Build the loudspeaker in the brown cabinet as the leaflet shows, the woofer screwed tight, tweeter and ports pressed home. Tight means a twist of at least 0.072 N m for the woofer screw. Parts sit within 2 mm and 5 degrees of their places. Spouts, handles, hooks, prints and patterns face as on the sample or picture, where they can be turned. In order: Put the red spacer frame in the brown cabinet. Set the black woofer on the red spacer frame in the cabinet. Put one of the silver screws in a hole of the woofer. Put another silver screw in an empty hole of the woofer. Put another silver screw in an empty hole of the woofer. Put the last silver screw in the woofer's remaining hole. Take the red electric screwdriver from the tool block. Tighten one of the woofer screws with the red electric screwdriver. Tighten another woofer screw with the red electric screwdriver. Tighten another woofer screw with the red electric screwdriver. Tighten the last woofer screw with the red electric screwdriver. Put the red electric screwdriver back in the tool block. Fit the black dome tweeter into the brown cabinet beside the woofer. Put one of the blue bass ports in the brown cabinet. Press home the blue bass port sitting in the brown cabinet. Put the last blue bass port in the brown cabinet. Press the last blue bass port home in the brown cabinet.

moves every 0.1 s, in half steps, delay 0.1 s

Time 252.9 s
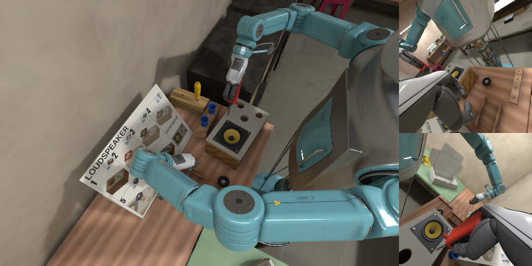C559 R529654388497600497449496414036t515519624i520569625m503570625e596623453 L486681319500600500416500446005t517467607i518439608m506456574e516608270

R445498538501538502500
R445498538499538503500
R445498538498538501500
R445498538500538500500t503537487i500474490
R444502536501538502500
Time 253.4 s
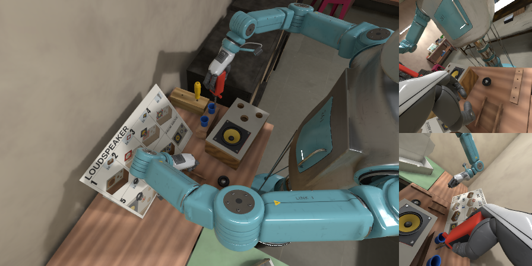C559 R514654398496600497423495437036t516519624i520570625m503570625e594622452 L486681319500600500416500446005t517467607i518439608m506456574e516608270

R445508538501540502500
R445514538501540502500e479498487
R445516538501538502500e479496487
R445518538501538502500
R448522541501538502500
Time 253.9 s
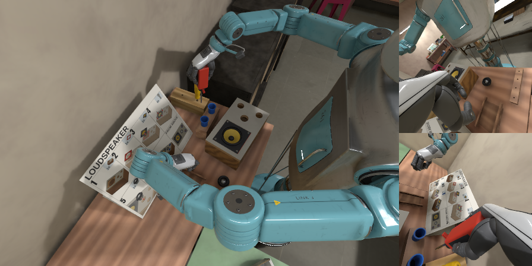C559 R500657408494600499406495467036t516519624i522569625m503570625e588622449 L486681319500600500416500446005t517467607i518439608m506456574e516608270

R449522542501538502500t502537487
R455520542500536500500
R462516539500532500500
R473514532501526502500
R482510523501518502500
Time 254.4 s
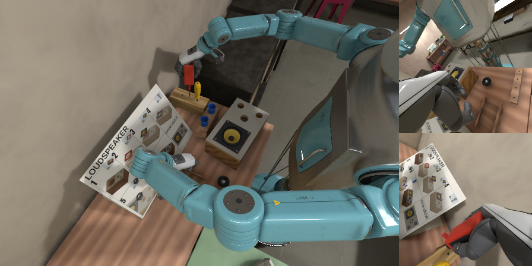C559 R487663419495600501400495499036t515519624i522569625m503570625e582624444 L486681319500600500416500446005t517467607i518439608m506456574e516608270

R487508519500514500500
R487506519500512500500
R482508528501518502500
R479514542503526501500
R477516547500528500500
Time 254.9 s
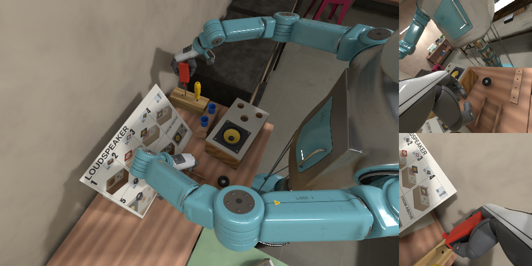C559 R483665425494600502401494514036t515519624i522569625m503570625e580625441 L486681319500600500416500446005t517467607i518439608m506456574e516608270

R479516547500526500500
R482512539500522500500
R490508526501516502500
R495502513501508502500
R498500505
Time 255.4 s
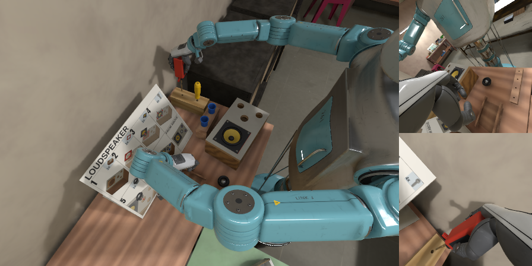C559 R478670436495600503407494535036t515519624i522569625m503570625e576625437 L486681319500600500416500446005t517467607i518439608m506456574e516608270

hold
hold
hold
R501508497499502498500
R502518495500502496500
R501526493500502496500
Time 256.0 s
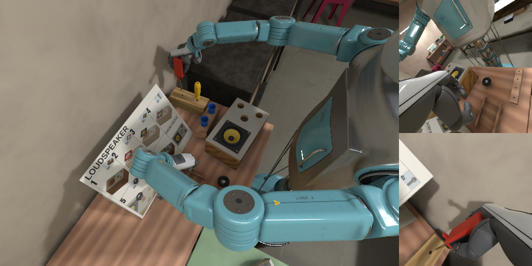C559 R478670436495600503407494536036t515519624i522569625m503570625e575625437 L486681319500600500416500446005t517467607i518439608m506456574e516608270

R499528494499502498500
R500524496499502498500
R501518497
hold
R500502500
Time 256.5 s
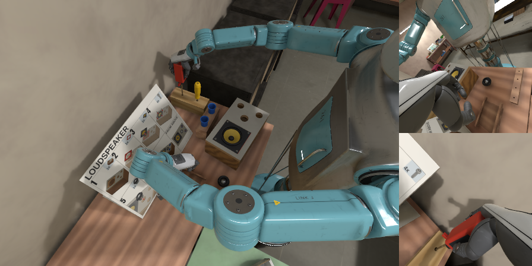C559 R478677435497600503407496538036t515519624i522569625m503570625e574628434 L486681319500600500416500446005t517467607i518439608m506456574e516608270

hold
hold
R500506500
R500516500
R502530499
R502544499
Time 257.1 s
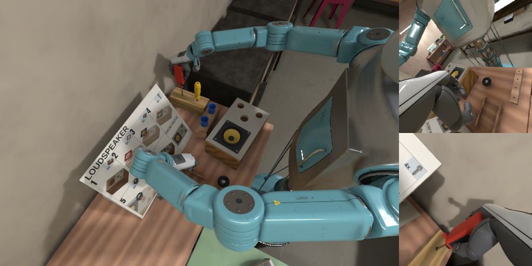C559 R478679435497600503407496538036t515519624i522569625m503570625e574629434 L486681319500600500416500446005t517467607i518439608m506456574e516608270

R503562501e500520489
R498550501e498514490
R502532499e499510492
R504524498t502529492i499480494m501489496
R500512500t501510499i499493499m500496499
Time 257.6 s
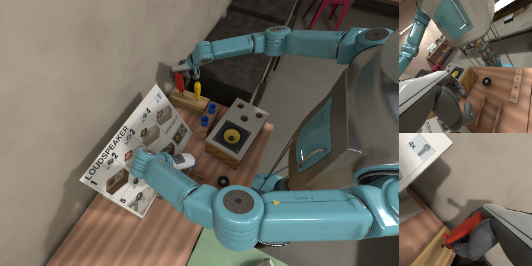C559 R478690435497600503407496538036t515519624i522569625m503570625e574633431 L486681319500600500416500446005t517467607i518439608m506456574e516608270

Rt500499500i500501500m500501500
Rt500499500i500501500
Rt500499500i500501500m500502500
Rt500498500i500501500
Rt500495500i500505500m500505500
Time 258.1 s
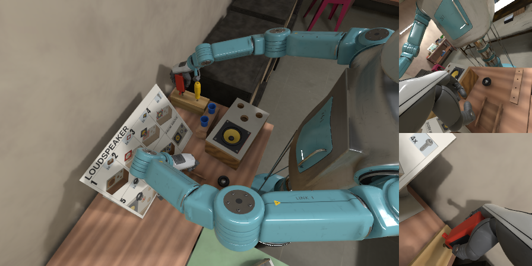C559 R478692435497600503407496538041t515516624i522572626m503573626e574633431 L486681319500600500416500446005t517467607i518439608m506456574e516608270

Rt500491500i500512499m500510500
Rt500494500i500510500
Rt500498500m501505500
Ri499501500
hold
hold
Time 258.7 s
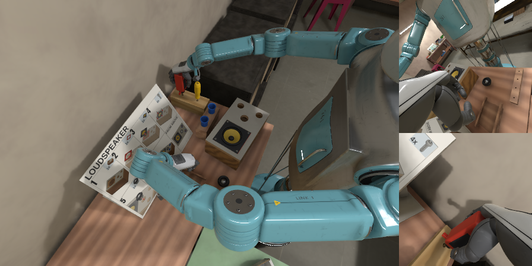C559 R478692435497600503407496538058t515510624i521583626m504582626e574633431 L486681319500600500416500446005t517467607i518439608m506456574e516608270

Rt500501500
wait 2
R500490500
R500478500
R500456500
R500438500
R500424500
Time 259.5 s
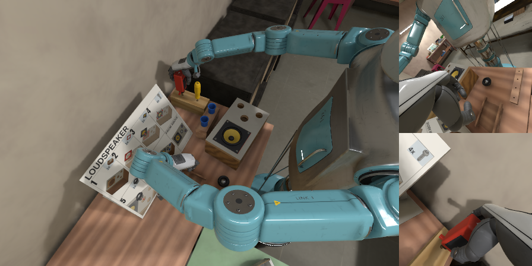C559 R478686435497600503407496538057t515511624i521583625m504582626e574632432 L486681319500600500416500446005t517467607i518439608m506456574e516608270

R500420500
R501424497
R504436489500498500500i500499500e499468513
R511460471500494500500
R518482452500492500500
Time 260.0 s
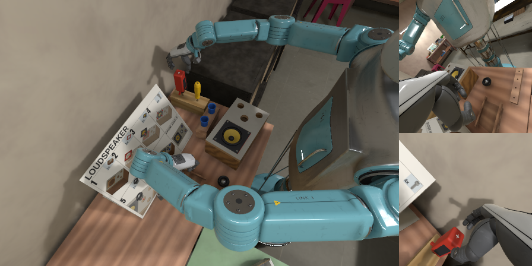C559 R478667433497600503407496537057t515511624i521583625m504582626e574624436 L486681319500600500416500446005t517467607i518439608m506456574e516608270

R528500431499488498500
R533510413499484498500
R535520401499482498500
R534528399497484499500
R533534398497484499500
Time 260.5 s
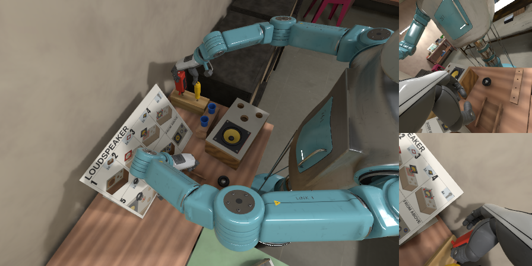C559 R486669413497600503403497525057t515511624i521582625m504582626e577626438 L486681319500600500416500446005t517467607i518439608m506456574e516608270

R533534398499482498500e493520484
R531534397499482498500e488518479
R531534398499482498500
R533534398499482498500
R532532400499484498500
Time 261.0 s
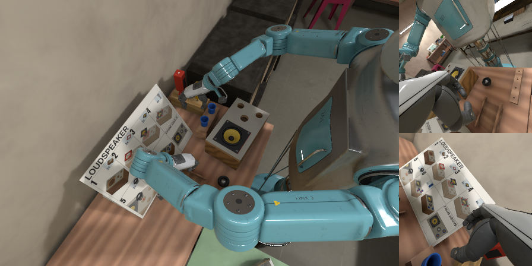C559 R494678386498600502400498510057t515511624i521582625m504582626e575632433 L486681319500600500416500446005t517467607i518439608m506456574e516608270

R531534398499484498500
R531534398499482498500
R531534398497482499500e484522455
R532534400497482499500e485520452
R536540403499484498500e488524448
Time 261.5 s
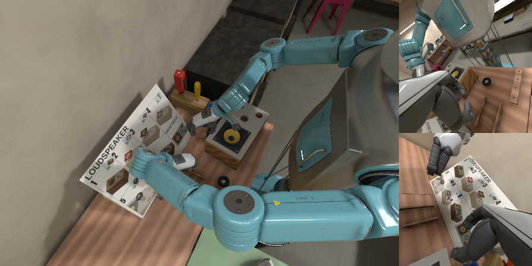C559 R503686360499600501400499494057t515511624i521582625m504582626e571639422 L486681319500600500416500446005t517467607i518439608m506456574e516608270

R539546406500484500500e492530447
R543552411500484500500
R547558418499484498500
R550562425499486498500
R553562433499486498500
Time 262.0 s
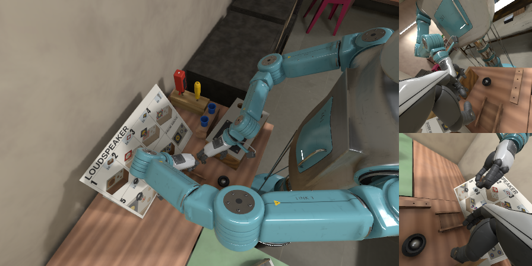C559 R514699337500600500402500480057t515511624i521582625m504582626e570647409 L486681319500600500416500446005t517467607i518439608m506456574e516608270

R551556442500488500500
R543548454498490501500e512524473
R531534466498494501500
R518520481499496498500
R509510491
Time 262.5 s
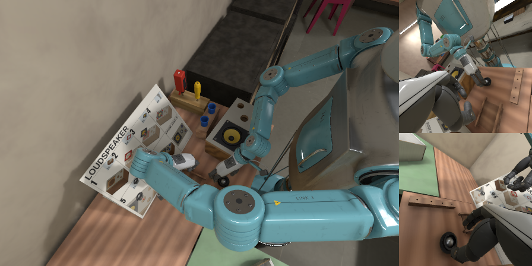C559 R524712324500600500404500472057t515511624i521582625m504582626e573655401 L486681319500600500416500446005t517467607i518439608m506456574e516608270

hold
R500500500
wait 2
R499510503501500502500
R499520503
R501534502501498502500
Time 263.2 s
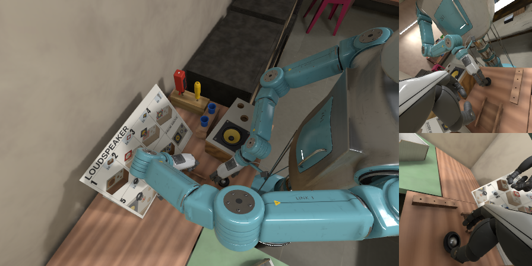C559 R525714324500600500404500471057t515511624i521582625m504582626e573655400 L486681319500600500416500446005t517467607i518439608m506456574e516608270

R501542502
R501538502
R500528500
R500516500
hold
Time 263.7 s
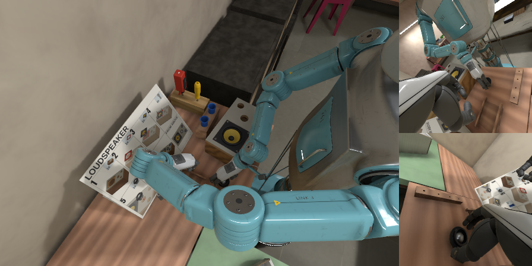C559 R525722324500600500405500470057t515511624i521582625m504582626e576659398 L486681319500600500416500446005t517467607i518439608m506456574e516608270

R500500500
Rt500503500i500497500m500497500
Rt500506500i500495500m500495500
Ri500495500m500495500
Rt500505500i500495500m500494500
Rt500504500i500495500m500494500
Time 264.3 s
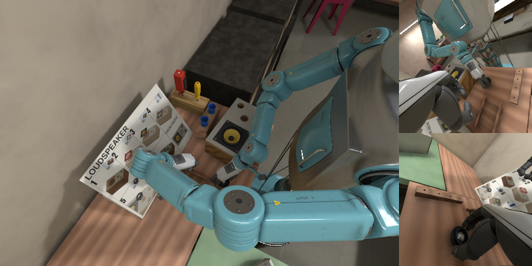C559 R525722324500600500405500470047t515516624i521577625m504578626e576659398 L486681319500600500416500446005t517467607i518439608m506456574e516608270

Rt500504500i500495500m500494500
Rt500504500i500495500m500494500
Rt500504500i500495500m500494500
Rt500499500i500494500m500499499
Ri500494500m500499499
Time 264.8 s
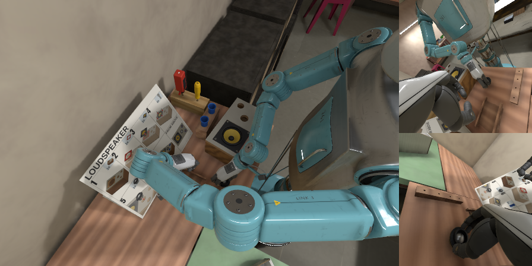C559 R525722324499600500405500470037t515518624i521570626m504571626e576659398 L486681319500600500416500446005t517467607i518439608m506456574e516608270

Ri500494500
Ri500493500
Rt500503500i500497499
Rt501511499i500494498m500497499
Rt502519497i500490497m500495499
Rt502523495i500486495m500494498
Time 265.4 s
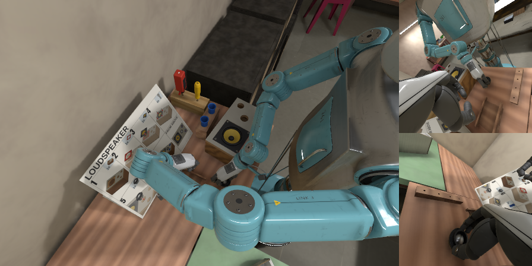C559 R525722324499600500405499470037t515516625i521566626m504570625e576659398 L486681319500600500416500446005t517467607i518439608m506456574e516608270

hold
Rt502521495i499484495m500493498
Rt502520496i498483495m500495499
hold
hold
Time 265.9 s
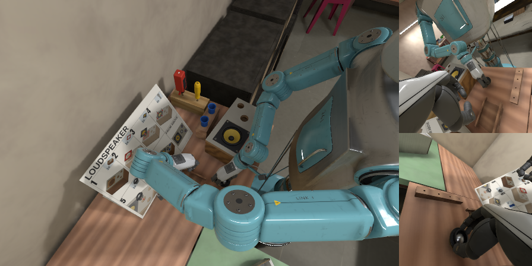C559 R525722324499600500405499470033t515520624i521567626m504567625e576659398 L486681319500600500416500446005t517467607i518439608m506456574e516608270

hold
R500492500
R501478502
R501452506500498500500e486480522
R505432515500494500500e481470535
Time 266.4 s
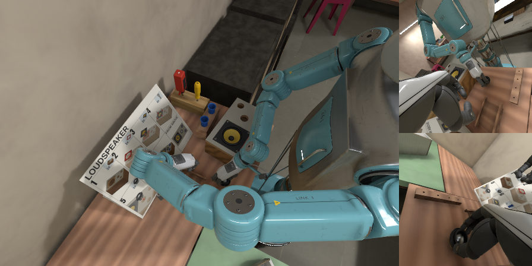C559 R525719324499600500405500470032t514519624i521566626m504567625e576658399 L486681319500600500416500446005t517467607i518439608m506456574e516608270

R510412526500488500500e480460553
R514400536500482500500e482452563
R515398539500482500500e485448564
R514404537499482498500
R515424533501484497500
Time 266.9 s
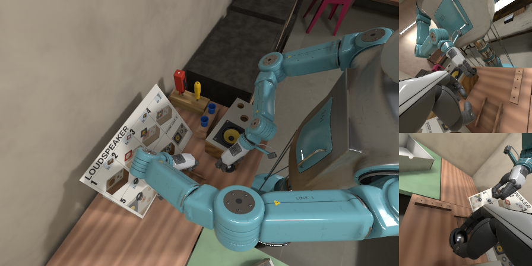C559 R528696332499600500409499459032t514519624i521566626m504567625e571648412 L486681319500600500416500446005t517467607i518439608m506456574e516608270

R512444527502486499500
R511464524500488500500
R510476526500488500500
R513484540500482500500
R520490555500476500500
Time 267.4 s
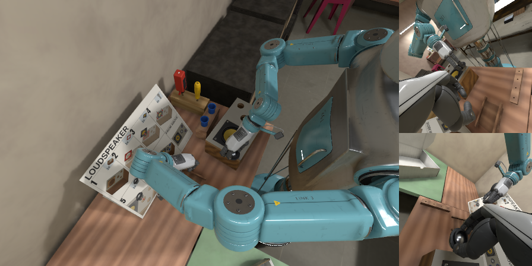C559 R531684339499600500415499448032t514519624i521566626m504567625e572640422 L486681319500600500416500446005t517467607i518439608m506456574e516608270

R527494571499468498500
R532496582501462497500e553458586
R535498588500460500500e562450584
R535498589500460500500
R535500589500460500500
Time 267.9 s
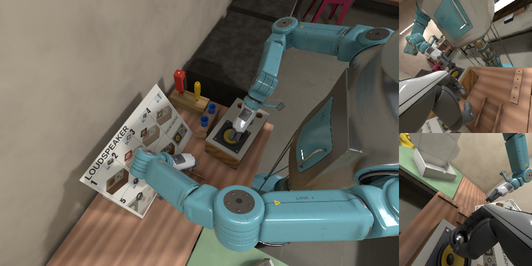C559 R539683359499600500435499424032t514519624i521566626m504567625e583631442 L486681319500600500416500446005t517467607i518439608m506456574e516608270

R533502588502458499500
R533510588502458499500
R534516586501460497500
R530522577499466498500
R525524561500470500500
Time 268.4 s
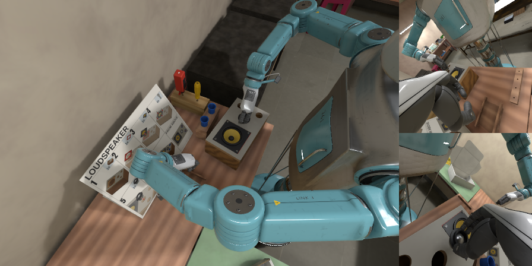C559 R548685382499600500465500406032t514519624i521566626m504567625e601622455 L486681319500600500416500446005t517467607i518439608m506456574e516608270

R516524541502480499500
R510520522502488499500
R504514509
hold
hold
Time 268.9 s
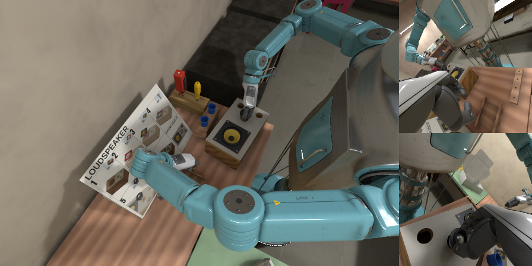C559 R551690390500600500478500403032t514519624i521566626m504567625e607623458 L486681319500600500416500446005t517467607i518439608m506456574e516608270

Rt503521496
hold
R499500498498500501500
R498504496496500502500
R498508496496500502500
R498512496496500500500
R498516496496500500500
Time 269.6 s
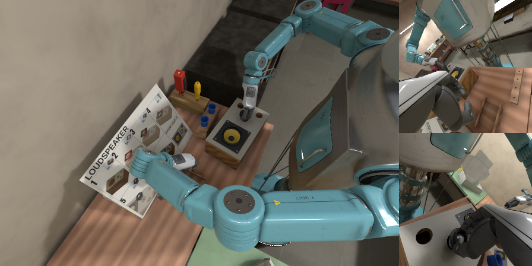C559 R551691389499600498478498403032t515519624i521566626m504567625e607624457 L486681319500600500416500446005t517467607i518439608m506456574e516608270

R499520498
R500520500
R499520498
R499516498
R499514498
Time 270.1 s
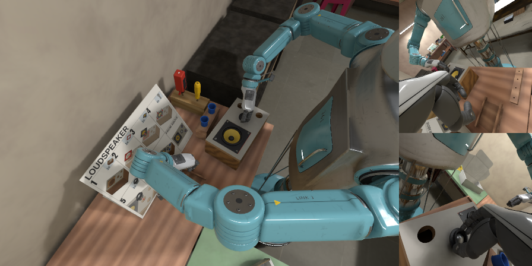C559 R551696389499600497478496403032t515519625i521566626m504566625e607626457 L486681319500600500416500446005t517467607i518439608m506456574e516608270

R499514498
R500518500
R499522498
R500528500
R498530501
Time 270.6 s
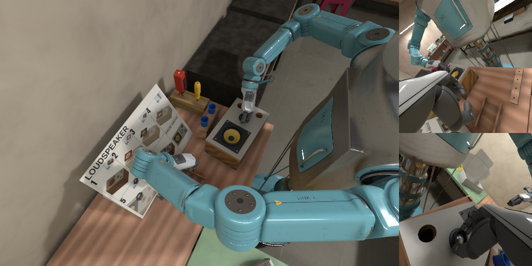C559 R551697388498600496478496403032t516517625i521564625m504565624e606627456 L487680319500600500416500446005t517467607i518439608m506456574e516608270

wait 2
R501532502t501518497i500490497m500498499
R502532504t500506499i500497499m500499500
Rt500499500i500501500m500501500
R502530504i500502500m500502500
R502520504t500498501i500503501m500503500
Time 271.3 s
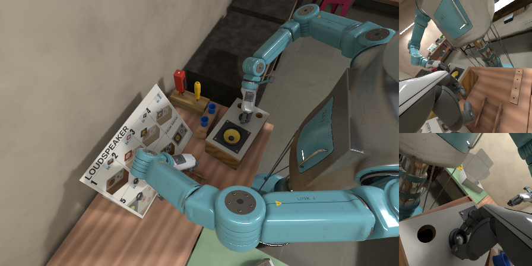C559 R550697388498600496478496403034t516516624i521564624m504565624e606628456 L487681318500600500416500446005t517467607i518439608m506456574e516608270

R500508504t500497500i499504501m500503500
R493492503t499494500i499510501m500508500
R481478502500504500500t499496501i499512501m500506501e489486500
R455474498502508499500t499493500i500514500m500511501e471486493
R430486496502512499500t499498500i501509500e452496482
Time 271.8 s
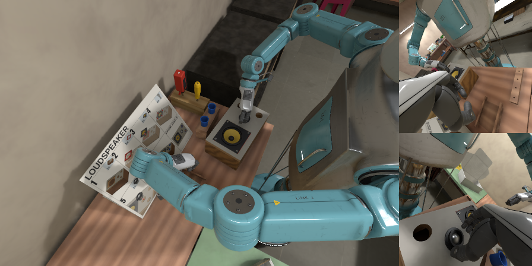C559 R548695389499600497476497403048t516511625i520575626m504573625e605627456 L486681319500600500416500446005t517467607i518439608m506456574e516608270

R406496496502516499500t500501500m500506500e439504470
R393498495502518499500t500503500i500501500m500503500e431506463
R388498495502518499500e428506456
R390498494503518501500
R402498496503516501500
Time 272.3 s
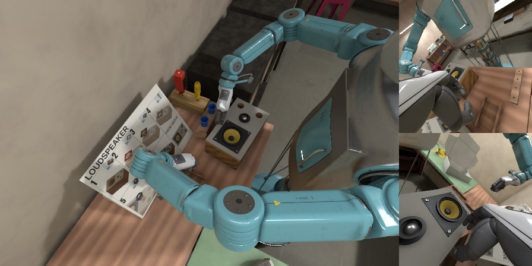C559 R522693388500600499462499407055t515512624i521582625m504581625e589627448 L486681319500600500416500446005t517467607i518439608m506456574e516608270

R418498497503514501500
R442500497503510501500
R464500498501506502500
R483500501500504500500
hold
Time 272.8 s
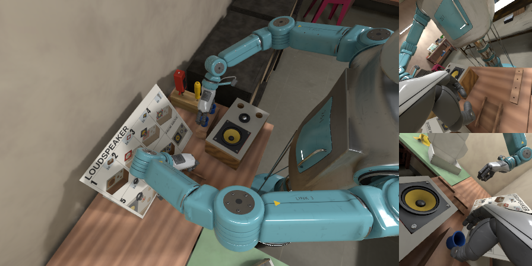C559 R506693387500600500454500411055t515512624i521582625m504581625e578628438 L486681319500600500416500446005t517467607i518439608m506456574e516608270

hold
hold
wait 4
R498508501501500502500
R498516501
R498526501
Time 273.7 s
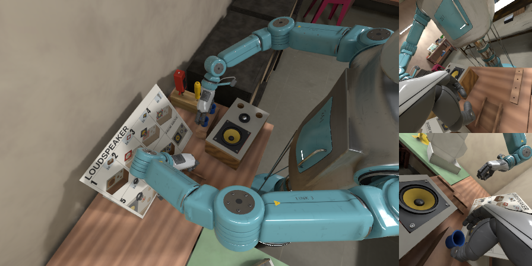C559 R506694387500600500453500412055t515512624i521582625m504581625e578629438 L486681319500600500416500446005t517467607i518439608m506456574e516608270

R498532501
R500528500
R500520500
hold
R500504500
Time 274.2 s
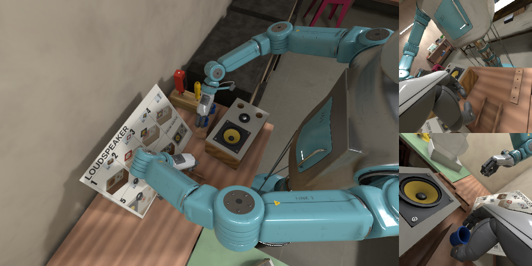C559 R506700387500600500453500412055t515512624i521582625m504581625e577632436 L486681319500600500416500446005t517467607i518439608m506456574e516608270

hold
Rt500505500i500495500m500495500
hold
Rt500505500i500495500m500495500
Rt500504500i500495500m500495500
Rt500504500i500495500m500495500
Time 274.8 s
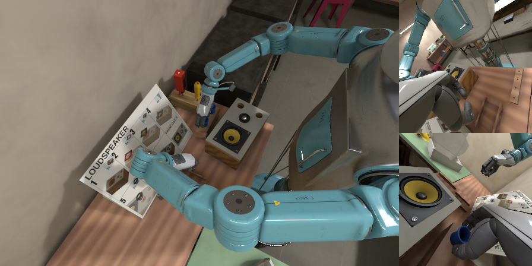C559 R505700387500600500453500412045t516517624i521576625m504576625e577632436 L486681319500600500416500446005t517467607i518439608m506456574e516608270

Rt500504500i501495500m500495500
Rt499504500i501495500m500495500
Rt499504500i500495500m500495500
Rt500505500i500495500m500495500
Rt500505500i500495500m500495500
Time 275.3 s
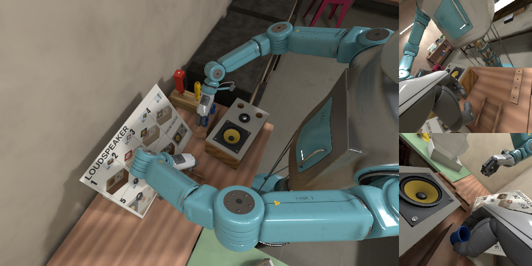C559 R505700387500600500453500412031t515522625i521568625m504568625e577632436 L486681319500600500416500446005t517467607i518439608m506456574e516608270

Rt500505500i500495500m500495500
Rt500502500i500498500m500500499
Rt500507498i500496498m500499499
Rt501512497i499493498m500498499
Rt501514496i499491497m500496498
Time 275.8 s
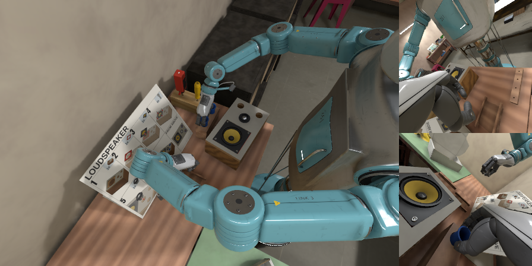C559 R505700387500600500453500412026t515525624i521566625m504566625e577632436 L486681319500600500416500446005t517467607i518439608m506456574e516608270

Rt501512497m500495499
Ri500490497
R500500500
Rm501495498
hold
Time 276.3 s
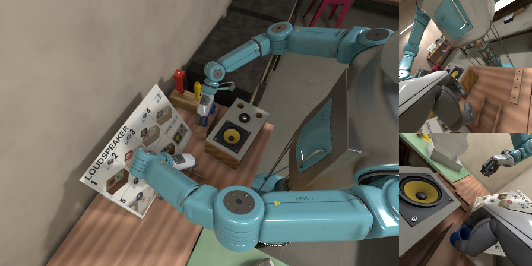C559 R505700387500600500453500412024t515527624i522565625m504566625e577633436 L486681319500600500416500446005t517467607i518439608m506456574e516608270

hold
R500490500
R500478500e499482507
R501456502e499470513
R505440502e504464518
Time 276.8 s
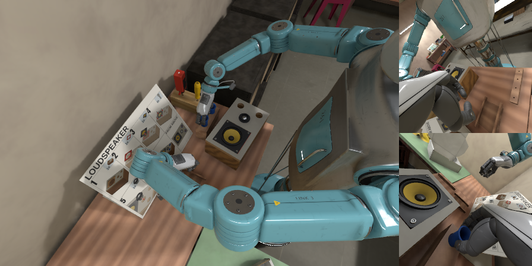C559 R505697387500600500453500412024t515526624i522565625m504565625e577631436 L486681319500600500416500446005t517467607i518439608m506456574e516608270

R517436508e515464528
R533442516
R553446525
R567448532
R564458531
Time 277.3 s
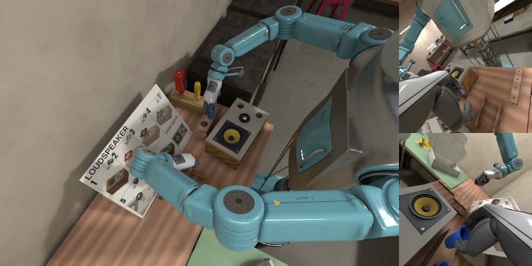C559 R514682391499600501453500412024t515526624i522565625m504565625e583622445 L486681319500600500416500446005t517467607i518439608m506456574e516608270

R553472525
R539484518
R531492515
R539496518
R555498526
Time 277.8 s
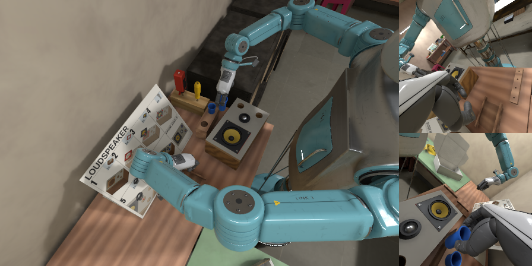C559 R525676397499600500453500412024t515526624i522565625m504565625e595618454 L486681319500600500416500446005t517467607i518439608m506456574e516608270

R573506536
R583514540e584490531
R580522537e579490524
R566522530
R542524521
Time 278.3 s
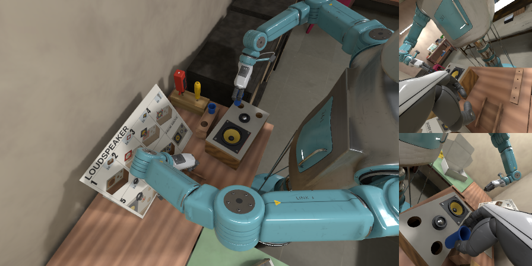C559 R544679406499600500453500412024t515526624i522565625m504565625e613617461 L486681319500600500416500446005t517467607i518439608m506456574e516608270

R520520511
R508512503
R501504502t502512497
hold
hold
